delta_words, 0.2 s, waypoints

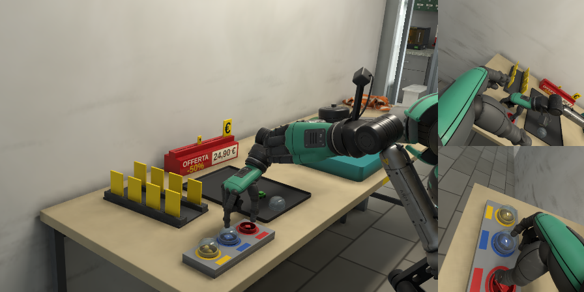R 84 559 1076, 3 99 -17, -82 -7 -56, 44, tips 15 7 124, 15 88 126, 6 44 74, -10 40 66, -22 39 60. L 177 290 919, 7 43 90, 100 -5 -5, 96, tips 15 12 123, 21 -106 124, 4 -106 125, -13 -107 122, -28 -104 102. Base. Camera 1480, 2 32 95, 100 -5 0

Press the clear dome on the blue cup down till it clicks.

R right 1 up 10 away 2 tipright 1 open 1t500500500i500500500m500500498r500500500l500500500 L left 1 B500500500
